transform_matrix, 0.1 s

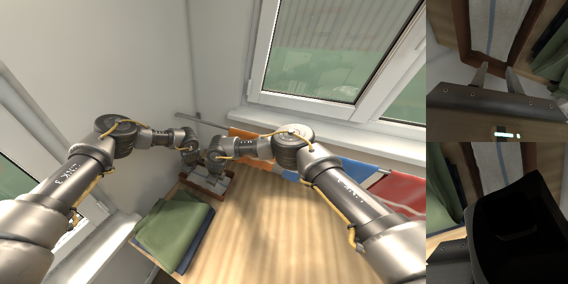R 588 18 123, 29 4 -96, 88 -40 25, 40. L 649 150 124, 32 10 -94, -88 40 -26, 40. Base. Head 3 39. Camera 137 4 743, 78 4 -63, 5 -100 0
right matrix: 0.375 0.880 0.293 0.588 0.915 -0.402 0.038 0.018 0.151 0.254 -0.955 0.123; gripper: 0.040
left matrix: -0.352 -0.878 0.324 0.649 -0.911 0.401 0.099 0.150 -0.217 -0.260 -0.941 0.124; gripper: 0.040
base: 0.000 0.000 0.000
head: 0.051 0.680

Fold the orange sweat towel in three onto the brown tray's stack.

right matrix: 0.370 0.870 0.327 0.579 0.918 -0.397 0.017 0.022 0.145 0.294 -0.945 0.173
left matrix: -0.345 -0.868 0.357 0.640 -0.914 0.397 0.083 0.154 -0.213 -0.297 -0.931 0.174
